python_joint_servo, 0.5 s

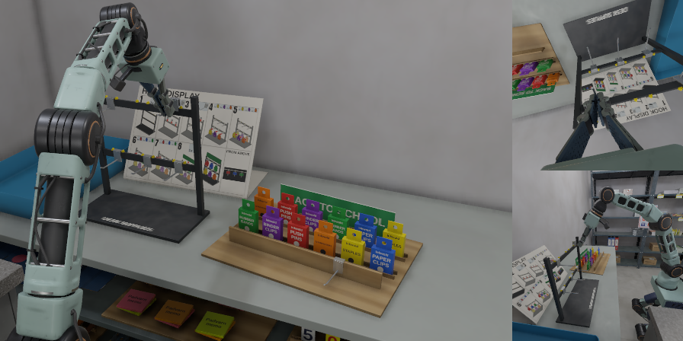R joints -13 23 10 51 -14 77 19, 643 171 326, 51 2 -86, -4 100 0, 2. Torso joints 191. Base. Camera -437 -622 780, 81 41 -43, 45 -89 -1
arm.servo_j([-0.234, 0.404, 0.181, 0.883, -0.248, 1.348, 0.333])
arm.gripper.move(0.002)
torso.move(0.191)
base.move(0.000, 0.000, 0.000)

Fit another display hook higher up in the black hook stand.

arm.servo_j([-0.226, 0.379, 0.179, 0.985, -0.244, 1.270, 0.346])
arm.gripper.move(0.000)
